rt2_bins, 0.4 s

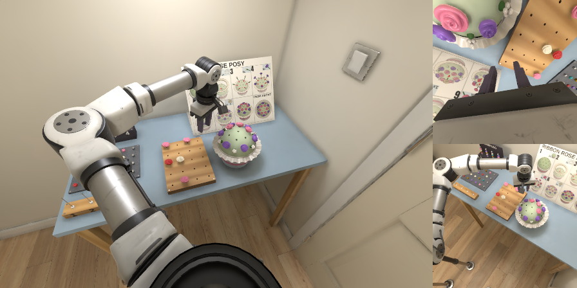R 790 41 912, 5 10 -99, -82 58 2, 36. Base. Camera 250 -1 1377, 69 -1 -72, -1 -100 0

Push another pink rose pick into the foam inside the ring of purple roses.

0 136 174 91 157 104 146 171 128 128 128
